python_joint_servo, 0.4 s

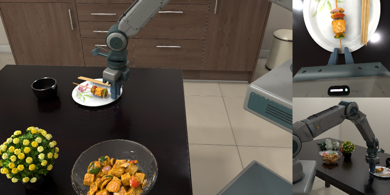R joints -37 62 4 74 -9 37 20, 566 405 29, 11 5 -99, 44 -90 0, 18. Torso joints 537. Camera -135 858 580, 63 -54 -57, -66 -75 -1
arm.servo_j([-0.641, 1.090, 0.076, 1.298, -0.164, 0.642, 0.346])
arm.gripper.move(0.018)
torso.move(0.537)

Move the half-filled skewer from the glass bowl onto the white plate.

arm.servo_j([-0.640, 1.074, 0.077, 1.309, -0.163, 0.648, 0.346])
